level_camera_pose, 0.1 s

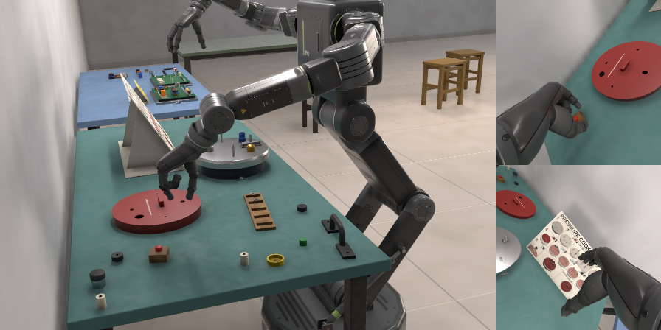R -219 251 1934, 0 100 0, -81 0 -59, 96, tips 15 -12 123, 21 106 124, 4 106 125, -13 107 122, -28 104 102. L -181 482 1155, 1 100 1, 99 -1 -13, 16, tips 15 -25 125, 15 -68 126, 6 -43 74, -10 -40 66, -21 -39 60. Base. Camera 609, -2 34 94, 100 5 0
R445563733500600500419500441096t500500500i500500500m500500500r500500500l500500500 L455620539501600501599499487016t500500500i500500500m500500500r500500500l500500500 B500500500

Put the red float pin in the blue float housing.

L447626529500600500599500511016t500499499i501500500
